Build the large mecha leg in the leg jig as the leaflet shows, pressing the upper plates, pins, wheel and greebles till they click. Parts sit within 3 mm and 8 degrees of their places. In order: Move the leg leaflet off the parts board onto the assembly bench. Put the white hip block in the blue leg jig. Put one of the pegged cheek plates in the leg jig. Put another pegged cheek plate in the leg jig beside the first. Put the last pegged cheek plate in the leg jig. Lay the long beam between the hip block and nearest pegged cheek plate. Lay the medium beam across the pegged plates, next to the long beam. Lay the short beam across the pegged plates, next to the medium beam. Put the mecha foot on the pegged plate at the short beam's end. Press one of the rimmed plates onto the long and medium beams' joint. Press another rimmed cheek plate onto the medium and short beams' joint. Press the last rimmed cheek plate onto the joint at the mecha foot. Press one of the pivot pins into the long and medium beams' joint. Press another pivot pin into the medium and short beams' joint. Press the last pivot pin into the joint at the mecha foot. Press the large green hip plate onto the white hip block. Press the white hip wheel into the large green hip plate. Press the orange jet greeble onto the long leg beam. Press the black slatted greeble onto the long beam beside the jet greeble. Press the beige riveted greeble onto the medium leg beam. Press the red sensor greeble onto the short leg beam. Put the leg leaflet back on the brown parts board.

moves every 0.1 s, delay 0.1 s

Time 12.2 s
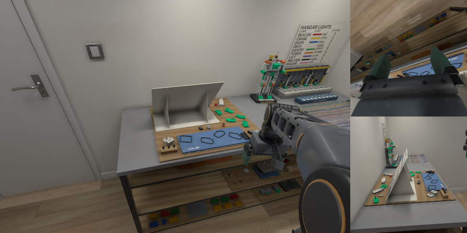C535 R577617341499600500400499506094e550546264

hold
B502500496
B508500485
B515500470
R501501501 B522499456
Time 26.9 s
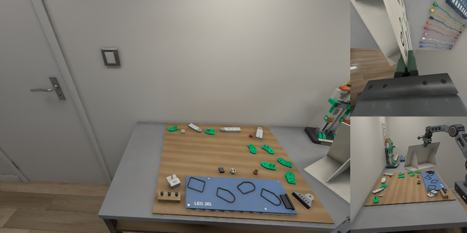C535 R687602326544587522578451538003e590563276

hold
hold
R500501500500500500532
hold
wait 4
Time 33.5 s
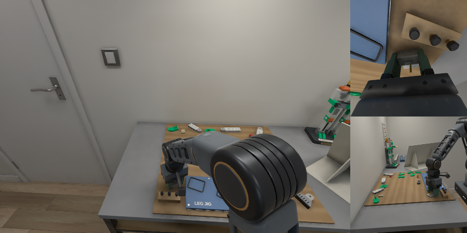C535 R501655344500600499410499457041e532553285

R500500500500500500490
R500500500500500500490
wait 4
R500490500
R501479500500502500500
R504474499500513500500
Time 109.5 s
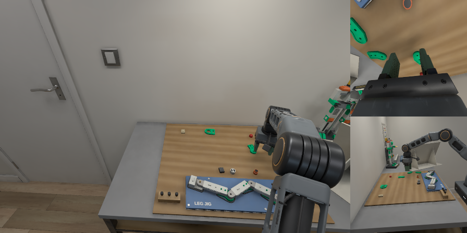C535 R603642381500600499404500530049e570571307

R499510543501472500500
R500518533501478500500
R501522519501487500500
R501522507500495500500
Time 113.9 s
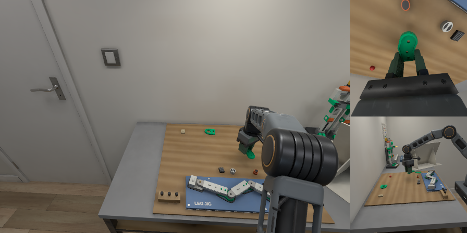C535 R581641376500600500416500446028e560562300

R464501458499481500500
R464501458499482500500
R464501458499482501500
R464500459499481501500
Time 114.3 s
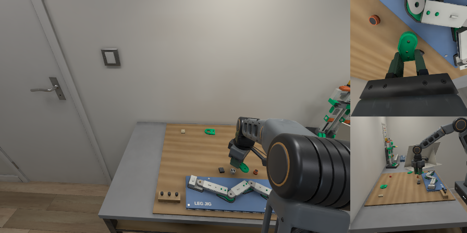C535 R565642357500600500434500425028e552552284

R466501462499482500500
R471502466499485500500
R476503473499488501500
R482505480499491501500
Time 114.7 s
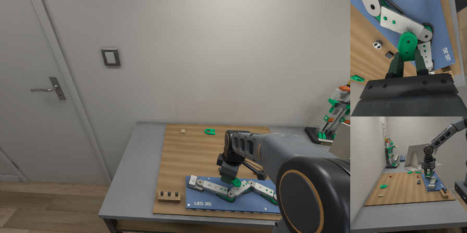C535 R551642340500600500456500410028e548547269

R488506487499494500500
R494505494500497500500
R498504498
hold
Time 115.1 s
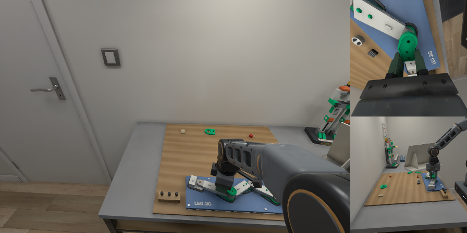C535 R546644334500600499466499406028e547546265

hold
hold
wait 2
R500504501
R500507501
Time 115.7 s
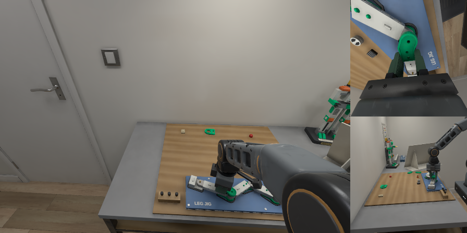C535 R546645334500600500465500406028e547546265

R500507501
R500505500
R500503500
hold
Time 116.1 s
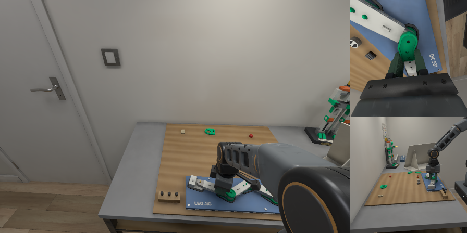C535 R546648334500600500465500406028e547547267

hold
R500506500
R500509500
R500510500
hold
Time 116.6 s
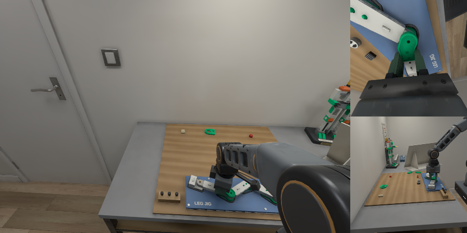C535 R546648334500600500465500406028e547547268

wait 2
R500505500
R500502500
R500499500
R500498500
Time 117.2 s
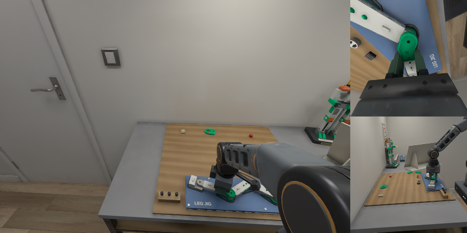C535 R546648334500600499465499406028e547547267

R500498500
hold
hold
hold
hold
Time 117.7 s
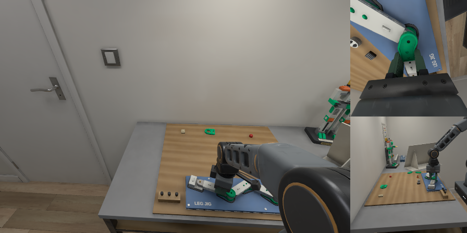C535 R546648334500600499465499406028e547547267

R500501500
R500502500500501500512
hold
hold
hold
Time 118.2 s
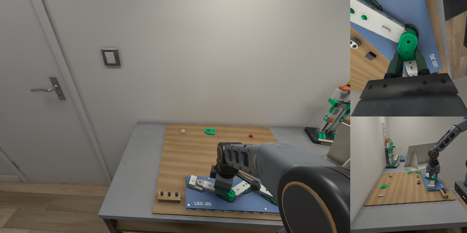C535 R546648334500600499465499406036e547547267

hold
hold
R502490500
R506481502500500500508
R524481509500501500500
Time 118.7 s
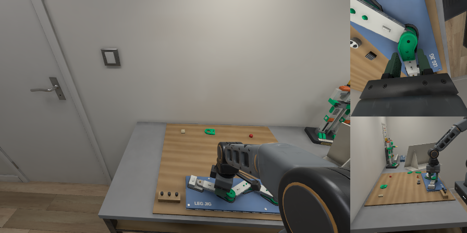C535 R546646334500600499465499406040e547546266

R542486517500502500500
R552493520500502500500
R556498520500503500500
R557501520500503500500
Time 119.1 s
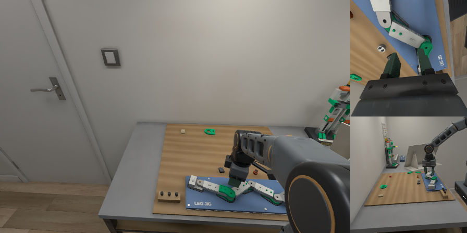C535 R561640340499600500463499407048e550547269

R556502521500503499500
R556502521500503499500
R557502521500503499500
R557502521500503499500
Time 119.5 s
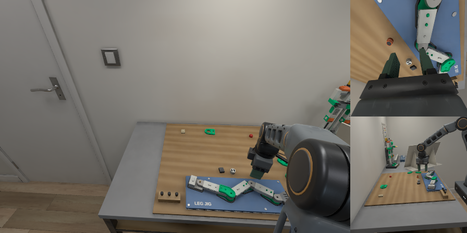C535 R586640350499600499458499409048e558551281

R556502521500502499500
R555502521500502500500
R555501521500503500500
R556502521500503499500
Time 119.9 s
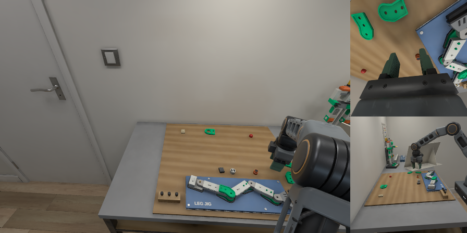C535 R610641359499600499455499411048e571560292

R554504520501503499500
R545512517
R533520513500502499500
R519524507
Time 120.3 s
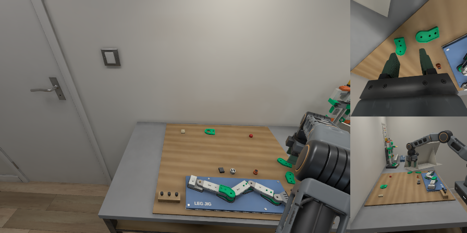C535 R632643368498600500451499413048e584574302

R506523503
R500516501
R499509501
R500503500
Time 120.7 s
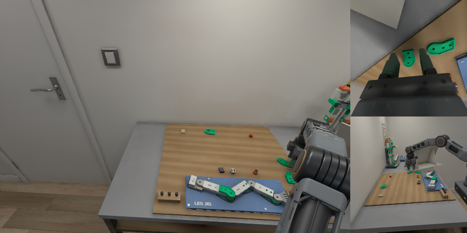C535 R637652370499600499450499413048e588581305

R500501500
hold
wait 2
R500504500
R500508500
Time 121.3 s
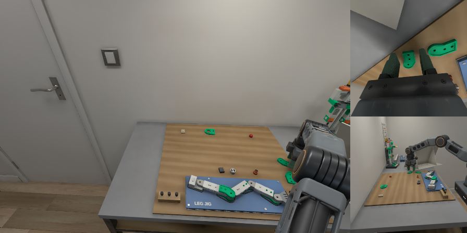C535 R637653370499600499450499413048e588581305

R500510500
R500510500
R500507500500501500500
hold
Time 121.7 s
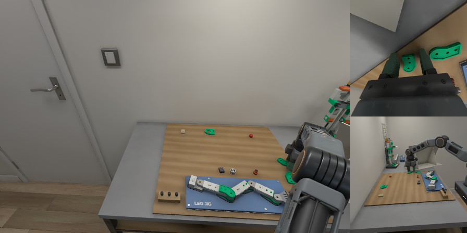C535 R637657370499600499450499413048e588582306

hold
R500500500500500500460
R500500500500500500460
R500500500500500500460
hold
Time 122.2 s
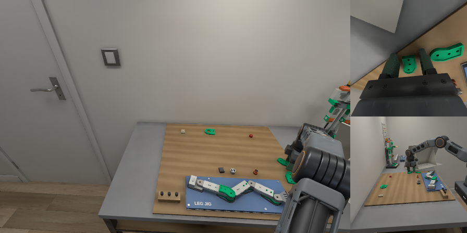C535 R637657370500600499449499414044e588583306

R500500500500500500461
hold
hold
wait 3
R500490500
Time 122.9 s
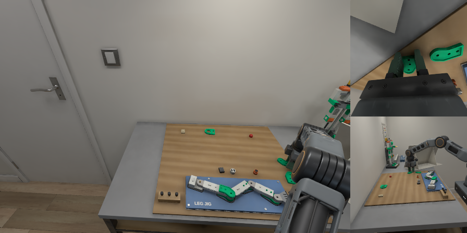C535 R637657370499600499449499414028e588583306

R499479499
R496464498500503500500
R490456496500509500500
R476468489500521500500
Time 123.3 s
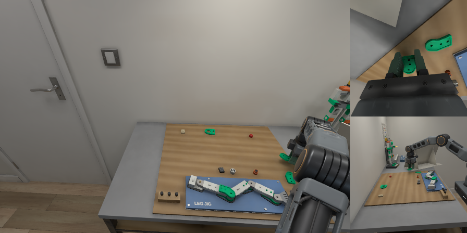C535 R636646369500600500446500416028e587579304

R463486483500532501500
R457497481500536501500
R456500480500537500500
R456501480499538500500
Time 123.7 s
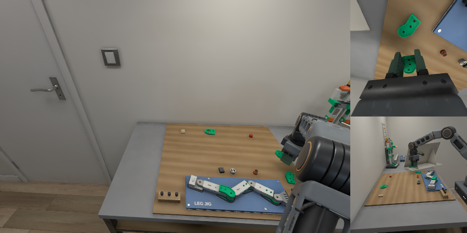C535 R620640362500600500414500450028e577565296

R456500480499538501500
R457501480500538501500
R457501480500537500500
R457500481500537500500
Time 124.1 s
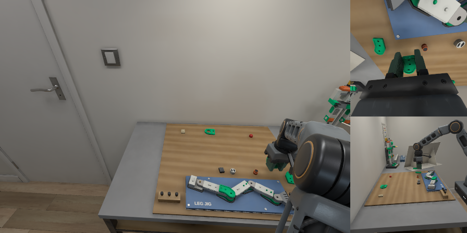C535 R601640353500600500400500505028e566555287

R457500481500538501500
R457501481500537501500
R459501481499536501500
R463501483499533501500
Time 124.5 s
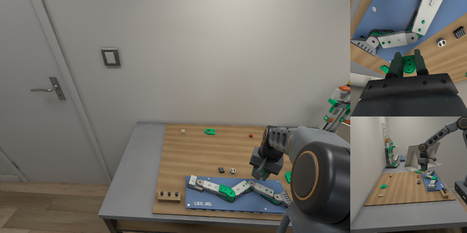C535 R585641345500600500415500553028e557550277

R468503486500528500500
R475506489500521500500
R483509492500515501500
R491508497500508501500
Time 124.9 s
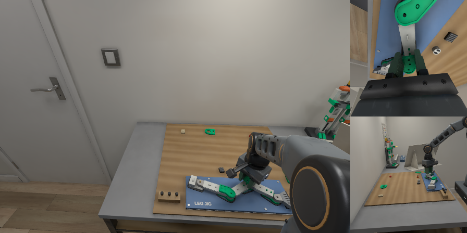C535 R570643337500600499446501584028e552547270

R497505499500503500500
R500503500
hold
hold
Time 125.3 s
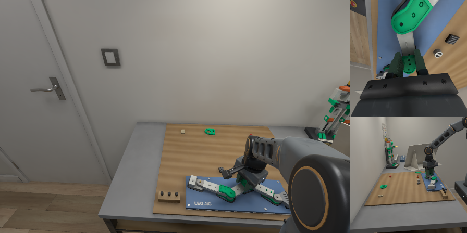C535 R568645337499600499451501587028e551547270

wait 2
R499504500
R499507500
R500507501
R500505501
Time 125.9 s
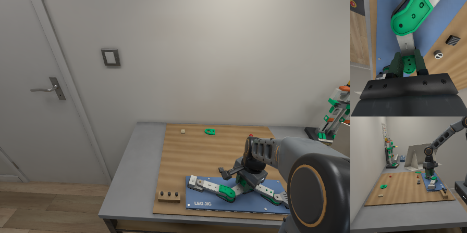C535 R568646337499600499451501587028e551547271

R500503500
hold
hold
R500503500
R500505500
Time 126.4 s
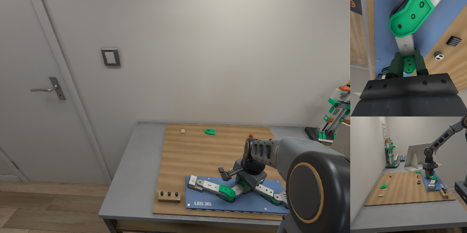C535 R568648337499600499451500587028e552548271

R500508500
R500510500
hold
hold
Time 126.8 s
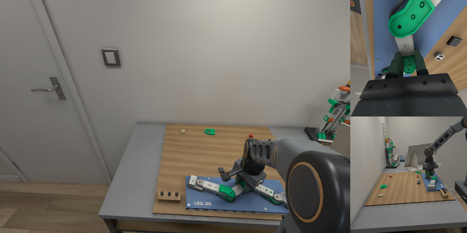C535 R568648338500600500451500587028e552548272

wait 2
R500505500
R500502500
R500500500
R500498500
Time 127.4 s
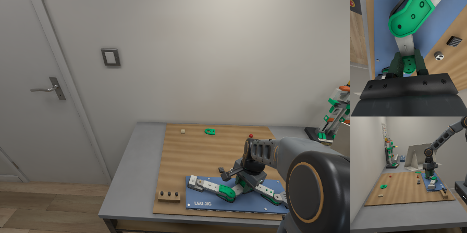C535 R568648337500600499451500587028e552548272

hold
R500498500
hold
hold
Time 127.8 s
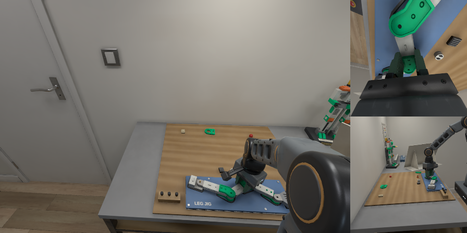C535 R568647337499600499451501587028e552548271

hold
R500501500
R500501500500500500512
R500501500
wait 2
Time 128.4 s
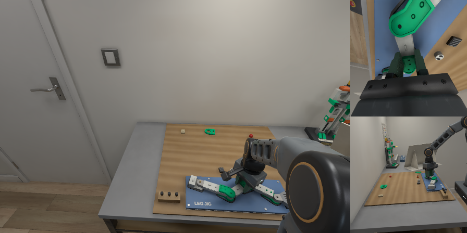C535 R568648337499600499451501587031e552548272

hold
hold
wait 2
R502490500500499500500
R507481501500497500508
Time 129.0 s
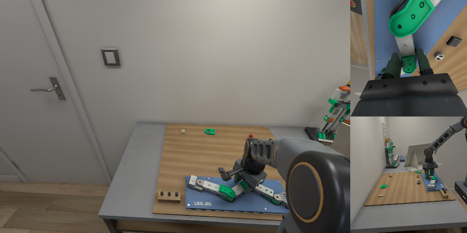C535 R568647337499600499451501587040e552548272

R525482504501489500500
R544488507500482500500
R555495509499478500500
R557500509500476500500
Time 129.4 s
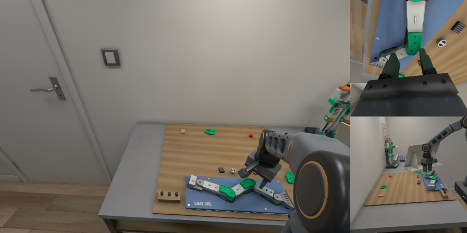C535 R582640340499600499435500576048e553548271

R558502509500476500500
R558502509500476499500
R558503510500476499500
R555504509500478499500
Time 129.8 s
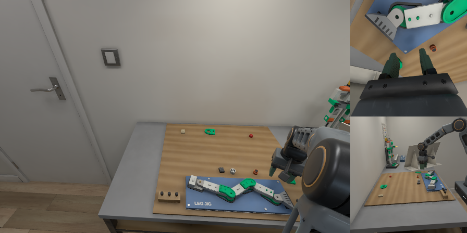C535 R607641344499600499412499547048e564552280

R546512508500481499500
R534520506500486499500
R518524503500492499500
R506523501
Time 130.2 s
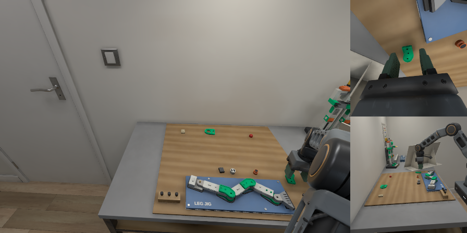C535 R625647347499600499403499523048e576560288

R500516500
R499508500
R500503500
hold
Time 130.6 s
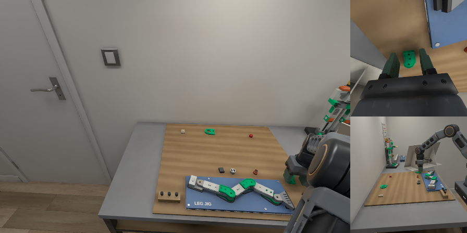C535 R625652347500600499403500522048e578562291

hold
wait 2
R500504501
R500508501
R500511500
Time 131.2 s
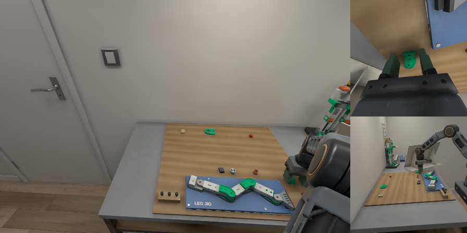C535 R625654348500600499403500522048e578562291

R500511500
hold
R500502500
R500500500500501500460
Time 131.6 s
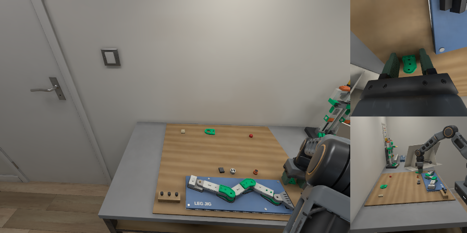C535 R625657348500600499403500522048e579564292

R500500500500501500460
R500500500500500500460
hold
hold
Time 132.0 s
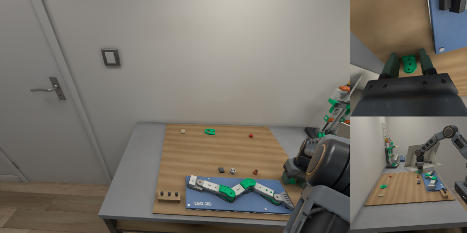C535 R625657348500600499403500523044e579564292

R500500500500500500460
hold
hold
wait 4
R500490500
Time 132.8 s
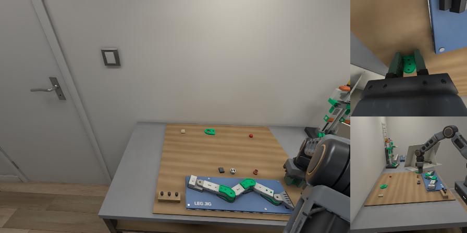C535 R625657348500600499403500523028e579564292

R499477500500501500500
R496463499500505500500
R492456497500511500500
R485468494500522500500
